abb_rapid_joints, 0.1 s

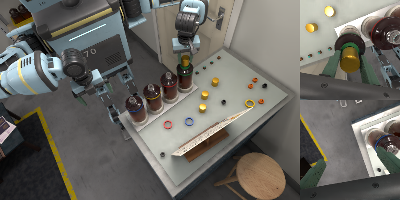R joints 124 29 -97 115 -69 86 -96, 355 -87 288, 0 1 -100, 0 100 1, 110. L joints 103 73 -82 123 96 -98 -155, 353 346 238, 0 0 -100, -43 -90 0, 41. Torso joints 506. Base. Camera 863 -2 910, -51 13 -85, 45 88 -14
T_ROB_R: MoveAbsJ [123.7,29.4,-96.7,115.2,-69.2,85.8,-96.1], vmax, fine, tool0;
T_ROB_R: g_MoveTo 110.0;
T_ROB_L: MoveAbsJ [102.9,73.3,-82.0,123.5,96.4,-98.3,-155.0], vmax, fine, tool0;
T_ROB_L: g_MoveTo 41.0;
Set_torso [506.3];
Set_base [0.0,0.0,0.0];

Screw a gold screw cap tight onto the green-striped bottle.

T_ROB_R: MoveAbsJ [123.8,29.5,-96.7,115.3,-69.2,85.8,-96.0], vmax, fine, tool0;
T_ROB_L: MoveAbsJ [102.5,73.6,-82.1,123.7,96.0,-97.9,-157.4], vmax, fine, tool0;
T_ROB_L: g_MoveTo 45.5;
